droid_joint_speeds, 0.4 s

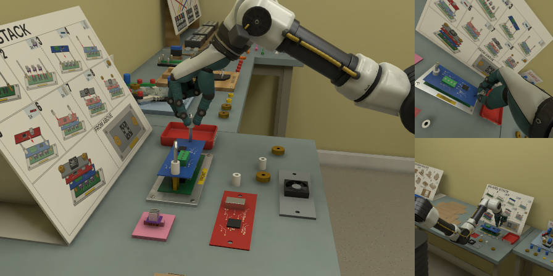R joints 44 16 78 11 -80 4, 639 -366 92, 1 0 -100, 99 -15 1, 3, tips 16 36 124, 24 52 125, 6 57 126, -9 40 58, -21 40 53. Torso joints 290. Base. Camera 613 376 372, -1 -92 -40, -100 -1 3

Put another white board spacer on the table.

[0.01, 0.01, 0.33, 0.01, -0.34, 0.06, 1.00, 0.000, 0.000, 0.000, 0.000, 0.000, 0.000, 0.000, 0.000, 0.000, -0.002, 0.002, -0.006, -0.001, 0.002, -0.002, 0.000, 0.000, 0.000, 0.000]
